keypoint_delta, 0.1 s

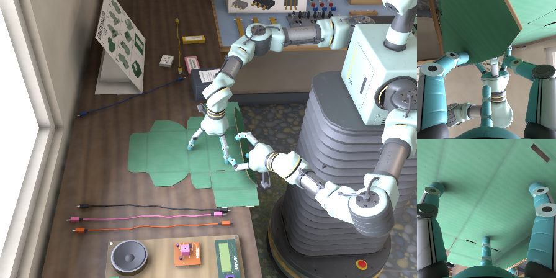R 53 1077 1093, -2 100 0, 100 2 9, 142, tips 0 -82 147, 72 42 146, -72 41 146. L 139 1010 1007, -56 43 71, -65 30 -70, 72, tips 0 43 146, 42 -17 147, -38 -21 147. Base. Camera 1892, 2 69 72, 100 -3 0

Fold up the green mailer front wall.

R503509501503498500487504498t500501500i493497503m504498502 L537503500492477512513489508t500499500i503502500m500500500 B500500500
